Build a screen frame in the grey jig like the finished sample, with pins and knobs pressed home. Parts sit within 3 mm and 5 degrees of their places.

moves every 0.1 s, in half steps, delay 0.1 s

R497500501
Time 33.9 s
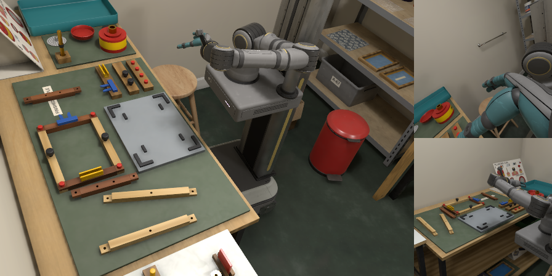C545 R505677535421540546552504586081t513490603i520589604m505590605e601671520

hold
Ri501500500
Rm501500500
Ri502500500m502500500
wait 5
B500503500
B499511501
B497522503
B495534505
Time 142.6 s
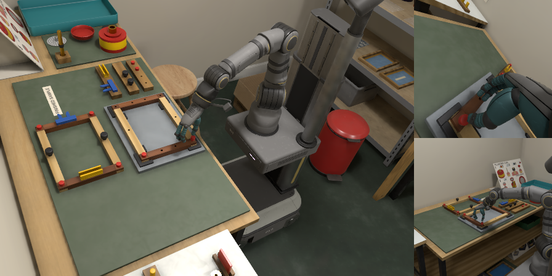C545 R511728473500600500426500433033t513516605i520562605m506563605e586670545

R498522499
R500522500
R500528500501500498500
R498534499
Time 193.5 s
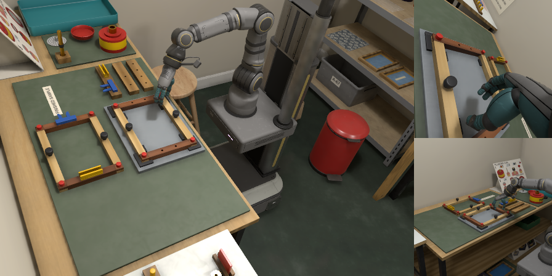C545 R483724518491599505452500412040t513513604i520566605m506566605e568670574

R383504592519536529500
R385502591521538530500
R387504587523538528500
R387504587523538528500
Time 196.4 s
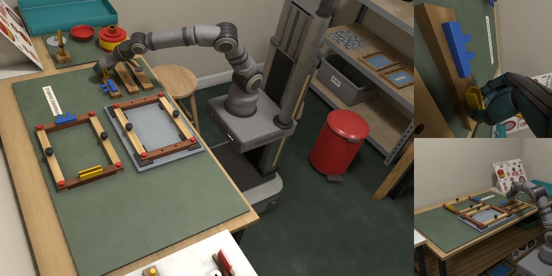C545 R426737563471581551413500451017t513523605i520553606m506553606e538682555

R499502502t501512496i499495498m499496498
Rt501518494i499493497m499493497
Rt501514496i499494498m499494498
R499498502t501512497
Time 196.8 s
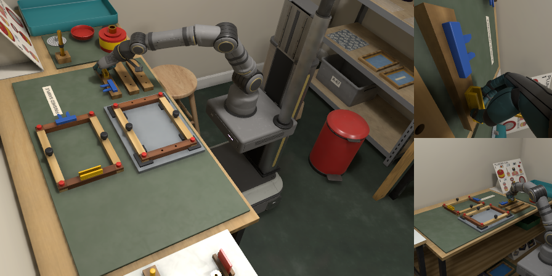C545 R426737563471581551413500451015t513525604i520553605m505553605e538682555

R499486502t501513496i499493497m500494497
R500468500t501512497i499494498
R510450487500494500500t501510497m500495498
R522440470500486500500
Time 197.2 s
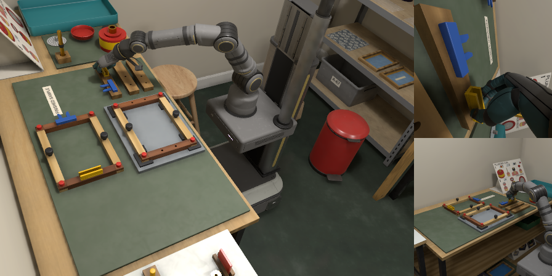C545 R426733563471581551413500451015t513525604i520553605m505553605e539681555

R545446438500474500500
R569460411500466500500
R584476389500458500500
R591486381500454500500
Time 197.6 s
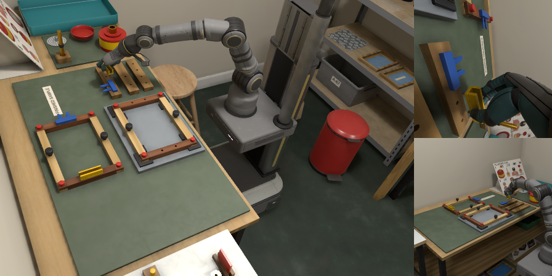C545 R434726552463581546422500438016t513525604i520553605m505553605e547676558

R591492383500450500500t501512497
R589494387500448500500t501514496i499493498m500494497
R584496395501446498500t501515495i499492498m500493497
R580496400501446498500
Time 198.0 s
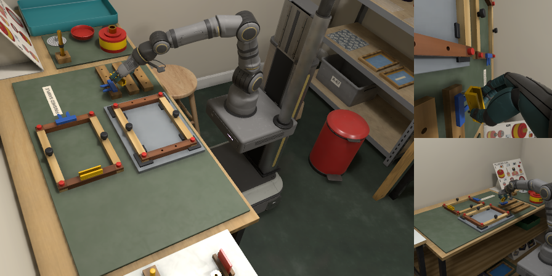C545 R448725534452581535441500420015t513525604i520553605m506553605e557672564

R573496406501446498500
R572496410500444500500
R568496413498444499500
R568496415498444499500
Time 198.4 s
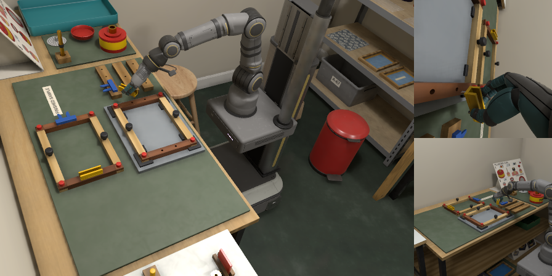C545 R458725519444581521466500406015t513525604i520553605m506553605e561671567

R566496414498446499500
R566496412498446499500
R569494411500446500500t501510497i499495498m499495498
R570494407500444500500
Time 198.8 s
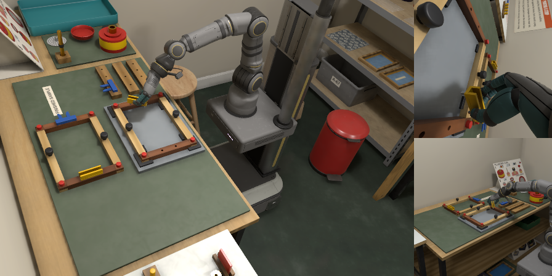C545 R469724506441581504493500400015t513525604i520553605m506553605e563671567

R574494402500444500500
R579496396498444499500
R585496387498446499500
R587496381498450499500
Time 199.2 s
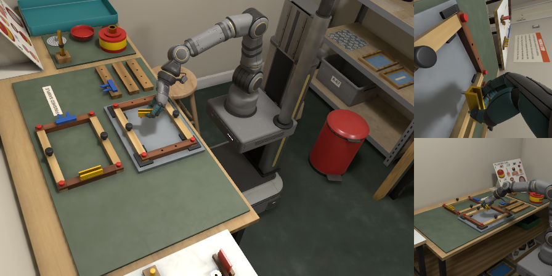C545 R480724490442581487522500402015t513525604i520553605m505553605e562671565

R588500380500454500500
R585506385500458500500
R570520407501466498500
R552528432500476500500
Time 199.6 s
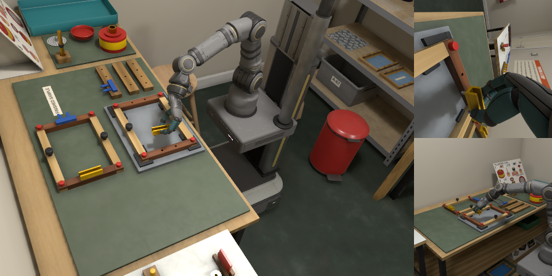C545 R493724472447581475544500410015t513525604i520553605m505553605e560672560

R530526460498486499500
hold
hold
hold
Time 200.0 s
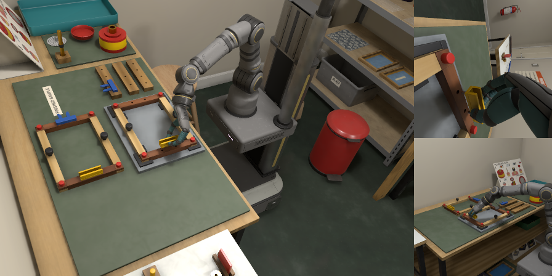C545 R497728466449581471549500413015t513525604i520553605m505553605e559673558

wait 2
R497502501
R497506503502500501500
R496510505
R499514504
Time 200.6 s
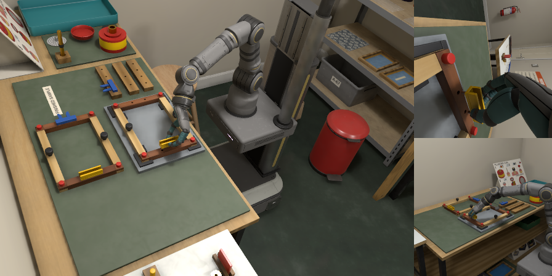C545 R497728467449581471549500413015t513525604i520553605m505553605e558673558

R499516504
R499516502
R499516502
R499518502
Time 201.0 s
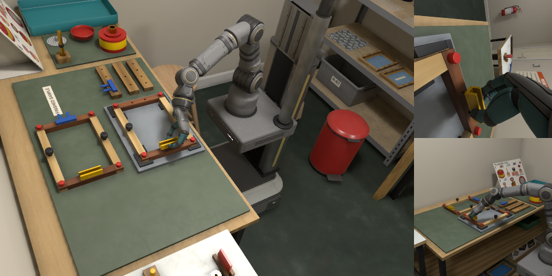C545 R497731467448581471549501413015t513525604i520553605m505553605e558673557

R497516501
R497514501
hold
hold
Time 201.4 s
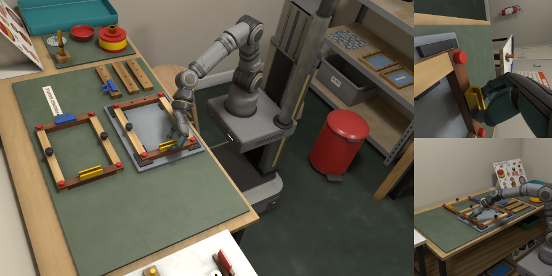C545 R497733467449581471549501413015t513525604i520553605m505553605e558673557

R499502502
Rt501512497i499493498m500494498
Rt501514496i499492498m500493497
hold
Rt501509498i500495499m500496499
R499500502t500501500i500499500m500499500
Rt500499500i500501500m500501500
Rt500498500i500502500m500502500
R497500501t500498500i500502500m500502500
Rt500498500i500503500m500503500
Rt501493500i500508500m500508500
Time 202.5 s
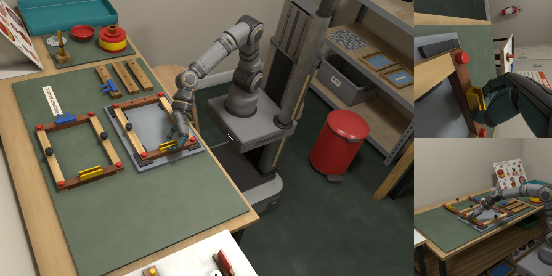C545 R497733467448581471549501413020t512523604i520555606m505555605e558673557

Rt501491500i500510500m500510500
hold
hold
hold
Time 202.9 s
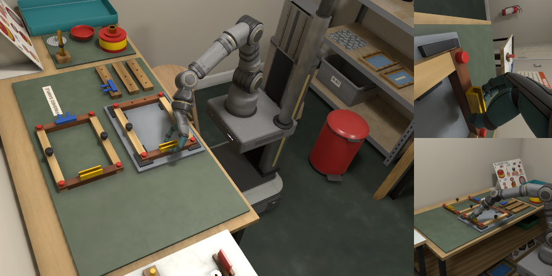C545 R497733467448581471549501413038t513515604i520565606m505565605e558673557

R499488502t500497500i500502500m500502500
R499476502t500492500i500508500m500508500
R499462502t500486500i500513500m500513500
R500454500t500483500i500517500m500517500
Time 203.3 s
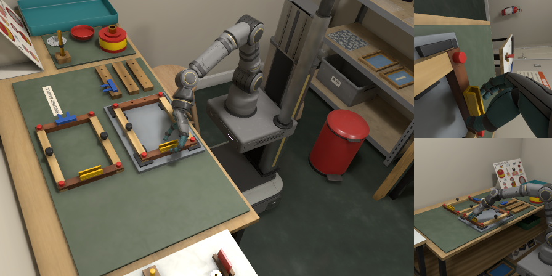C545 R497731467448581471549501413052t513507604i520572606m505572605e558673558

R500452500t500484500m500515500
R498454499i500509499
R497466501
hold
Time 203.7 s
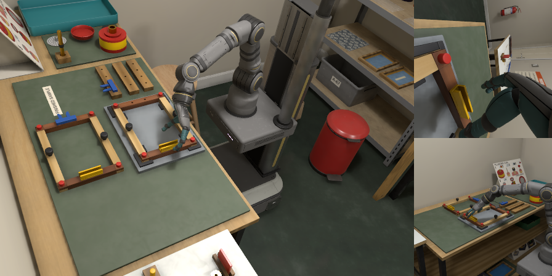C545 R497724467448581471549501413081t512492604i520587605m505587605e559673558

hold
hold
R500498500
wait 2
B505493500
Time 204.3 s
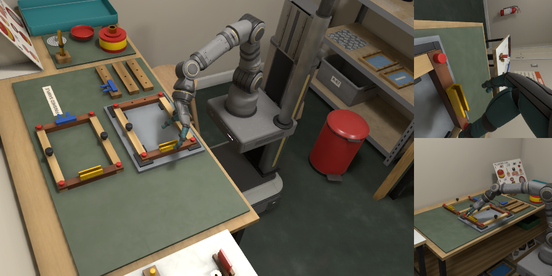C545 R497723467448581471549501413081t512491604i520587605m505587605e559672559

B514480500
R494500504500500500500 B524466499
B530457499
B532454499
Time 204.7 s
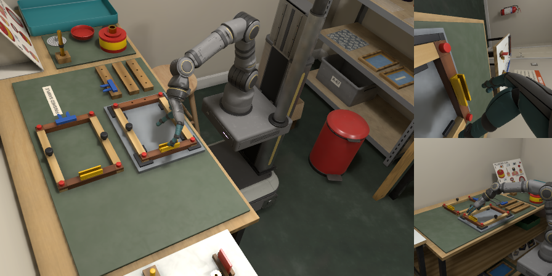C545 R487723472448581472549501413081t512491604i520587605m505587605e546672565

B531456499
B526464499
R501500498 B517477499
hold
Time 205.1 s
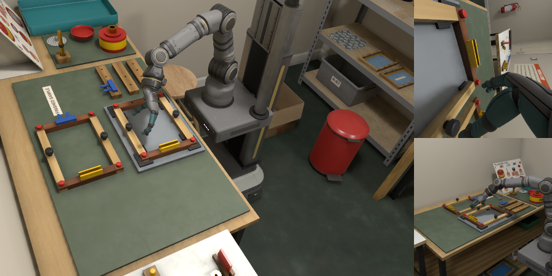C545 R468723481448581472549501413081t512491604i520587605m505587605e530672572

hold
hold
hold
hold
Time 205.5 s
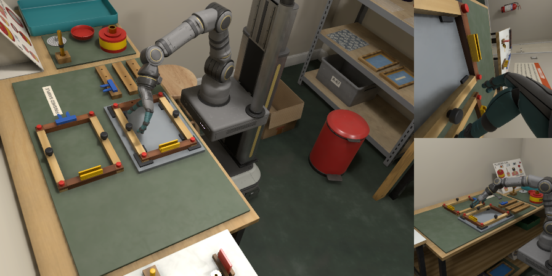C545 R467723481448581472549501413081t512491604i520587605m505587605e529672572

R490500520501500496500
R480500541503500493500
R464500572507500488500
R452500595510500480500
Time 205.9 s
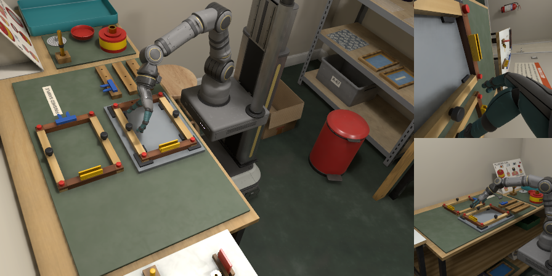C545 R466723484450582472549501413081t512491604i520587605m505587605e529672573

R441502612514500475500
R438502622516500470500
R434502625520500465500
R435500627522500461500
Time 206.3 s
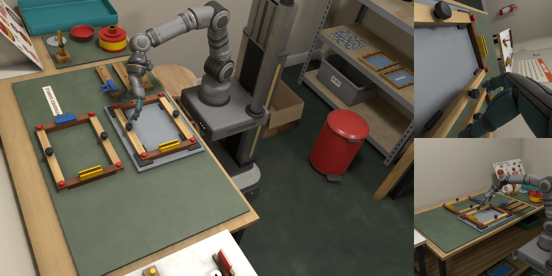C545 R458724500460589478549500413081t512491604i520587605m505587605e526673574

R434500627522500459500
R434502627522500459500
R434502627522500461500
R436504625520500465500
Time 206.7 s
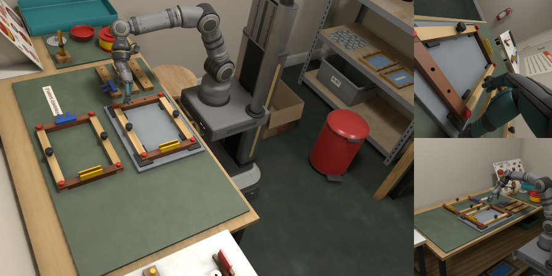C545 R449724520480597489549500413081t512491604i520587605m505587605e514677572

R440512622516500470500
R446520612515500473500
R458534585510500480500
R472540556508500486500
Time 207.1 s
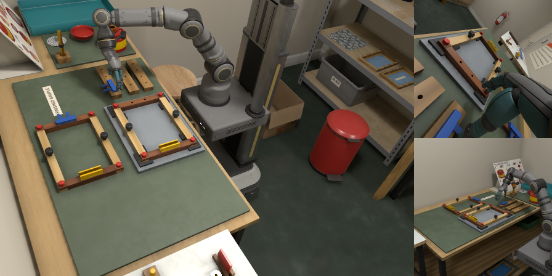C545 R440726538496600497549500413081t512491604i520587605m505587605e502684573

R487534529
hold
hold
hold
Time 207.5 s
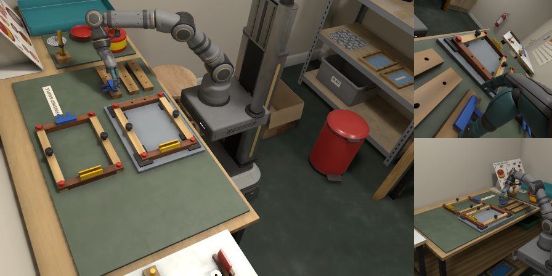C545 R438731543500600500549499413081t512491604i520587605m505587605e499687574

hold
hold
R498514499t500508501i500495500m500495500
R498526499
R497534501i500495500
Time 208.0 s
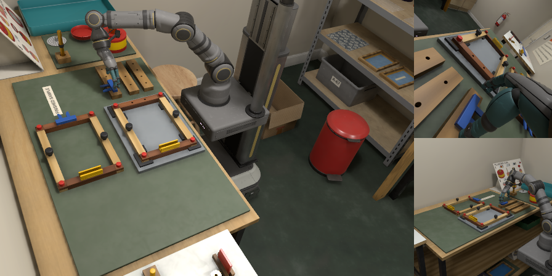C545 R438732543500600500549500413074t513497604i520583605m505584605e499687573

R497534501t500505500i500495500m500495500
R497528501t500504500i500494500m500495500
R500520500t500504500i500495500m500495500
Rt500499500i500499500m500495500
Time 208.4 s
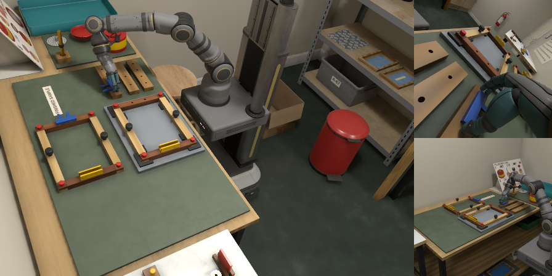C545 R437737543500600500549500413065t513501604i520578605m505579605e499687573

R500506500t500506501i500497501m500498500
Rt501517500i500492501m500494500
Rt501527498i499488500m500490499
Rt501528498i499487500m500488499
Ri499486500
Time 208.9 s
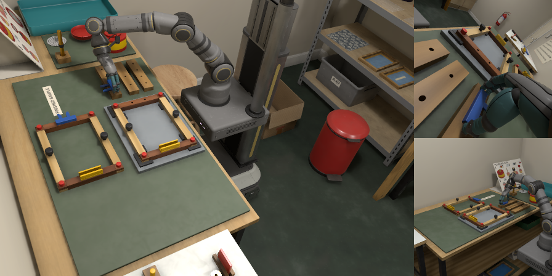C545 R438738543500600500549500413063t513503605i520578605m506578605e499687573

hold
Rt502526497
R500498500
R500486500
R500472500500502500500
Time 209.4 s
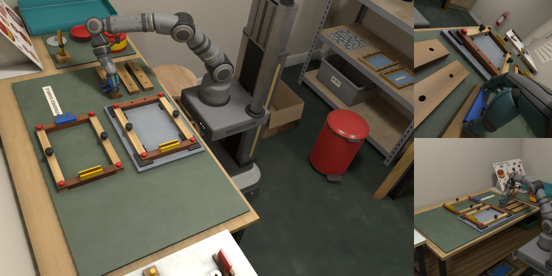C545 R438737543500600500549500413062t512503605i520578605m506578605e499687573

R503456497500514500500
R509450493500526500500
R518452486500538500500
R528460479500546500500
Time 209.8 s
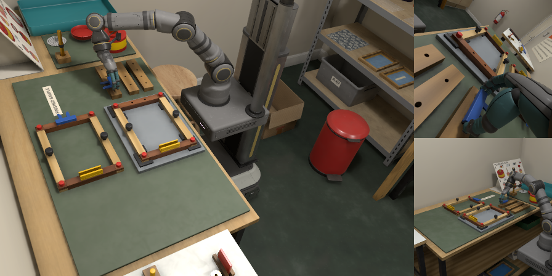C545 R438732543500600500543500410062t512503605i520578605m506578605e503684574

R533470476500550500500
R535478475500552500500
R533484476500552500500
R530488477500552500500
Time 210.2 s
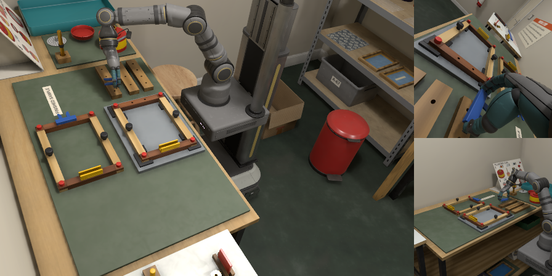C545 R443727539500600500518500402062t512503605i520578605m506578605e514677576

R530492479500552500500
R528494479500552500500
R527494480500552500500
R527494480500552500500
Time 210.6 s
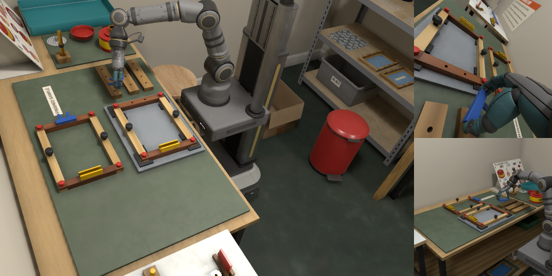C545 R447726536500600500491500400062t512503605i520578605m506578605e524673579

R527494480500552500500
R527496480500552500500
R525496480499552502500
R527496480499550502500
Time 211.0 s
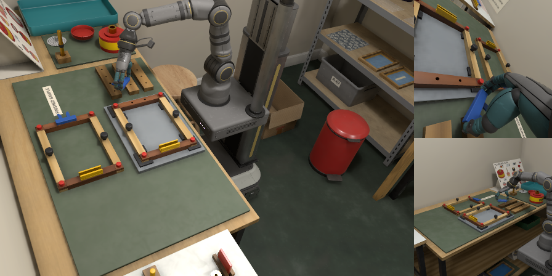C545 R452725533500600500464500407062t512503605i520578605m506578605e533670583

R528496479500550500500
R530496477500552500500
R531496476500552500500
R534498474500552500500
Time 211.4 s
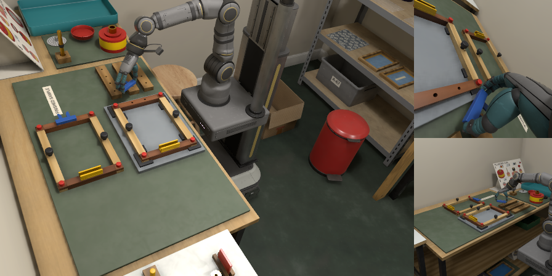C545 R456725529500600500440500420062t512503605i520578605m506578605e540670587

R537500471499552502500
R538504468499550502500
R536514469499546502500t503526498m499487499
R531522476497538501500
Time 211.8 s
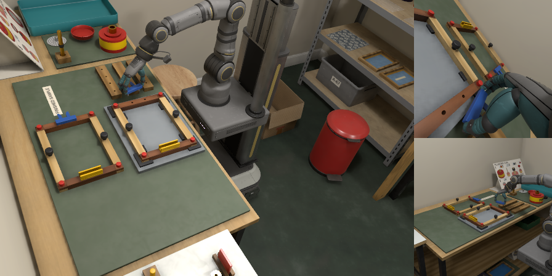C545 R462725525499600501421500438062t513503605i520578605m506578605e544670588

R522522483498526499500
hold
R503506497
R498502499500502500500
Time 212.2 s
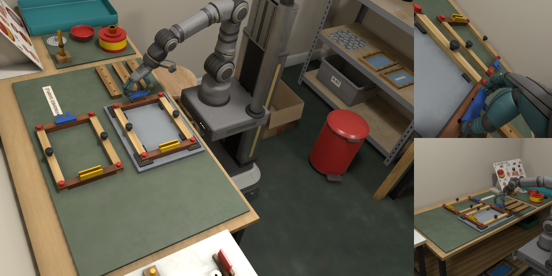C545 R465728522499600500414499450062t514503605i520578605m505578605e546670588

hold
hold
Rt500526497m500488499
hold
R500504500502500501500
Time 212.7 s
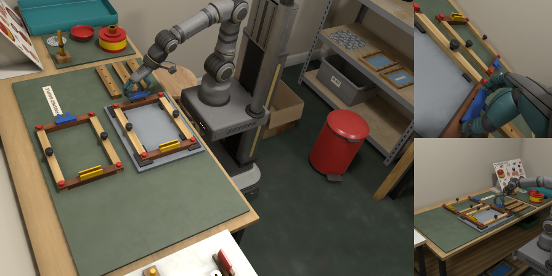C545 R465728522499600500413499450062t514503605i520578605m505578605e546670588

R500508500503498503500
R500514500
R498514499
R500516500502500501500
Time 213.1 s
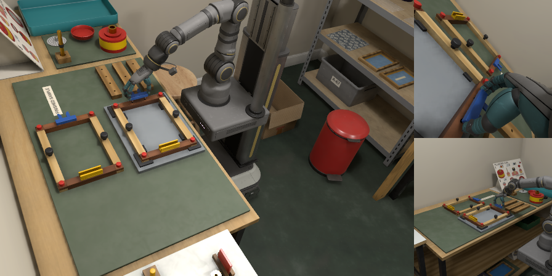C545 R465730522498600501414499450062t513503605i520578605m505578605e546670588

R500516500
R500516500
R497516501
R497516501
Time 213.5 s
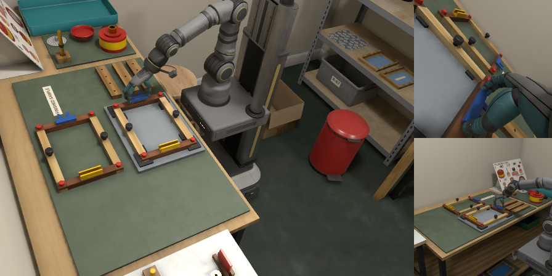C545 R465732522498600502414499450062t513503605i520578605m505578605e545670587

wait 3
Rt500522498i499488500m500490499
Rt500509500i500495500m500496500
Rt500499500i500501500m500501500
Rt500499500m500501500
Rt500499500i500502500m500502500
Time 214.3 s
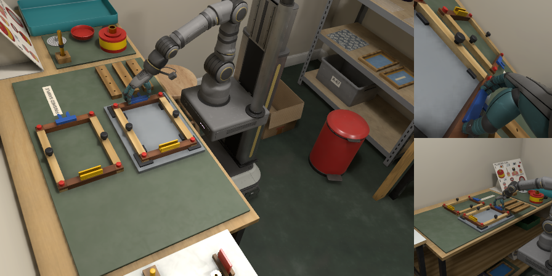C545 R465734522498600502413499450066t513500604i520579605m505579605e545670587

Rt500498500i500502500m500502500
Rt500496500i500504500m500504500
Rt500490499i500507500m500509500
Rt500492500m500506500
hold
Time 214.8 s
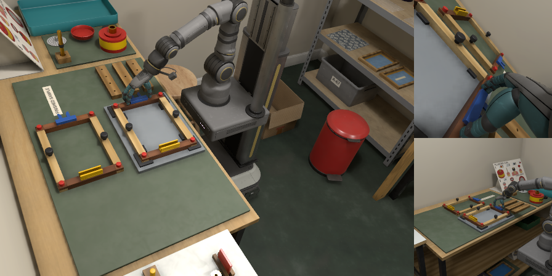C545 R465734522498600502414499450081t513492604i520587605m505587605e545670587

R498494499
R500478500t500499500i500502500m500502500
R499454502498500499500
R500424504491500495500m500502500
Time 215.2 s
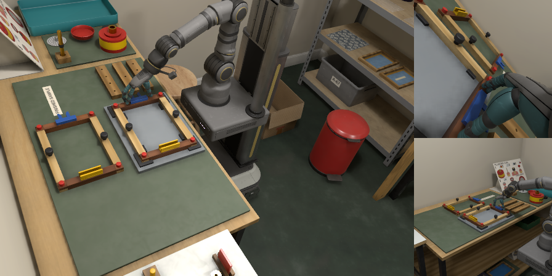C545 R465732522498600502413499450081t513490604i520588605m505589605e545670588

R500400506483500489500
R503390510474500484500e507502526
R506392513467500479500
R509394516462498477500
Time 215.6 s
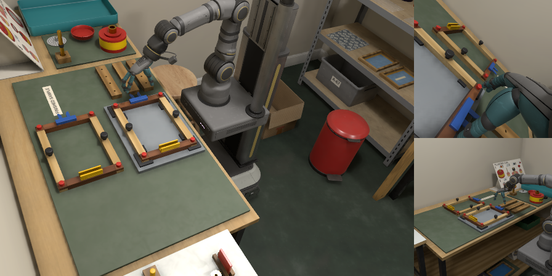C545 R466716523504599491413499450081t513490603i520588605m505589605e547670591

R512400518462498477500
R512410518467498481500
R511426515476500484500
R507452509
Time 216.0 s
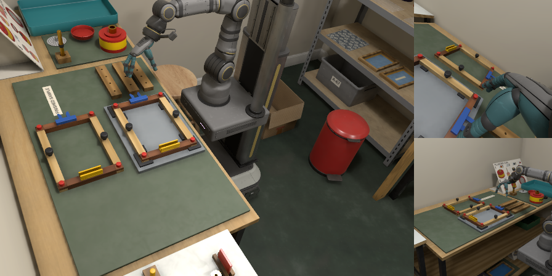C545 R468702525515595473414500450081t513490603i520588605m505589605e548671594

hold
R501490503
R499496502
hold
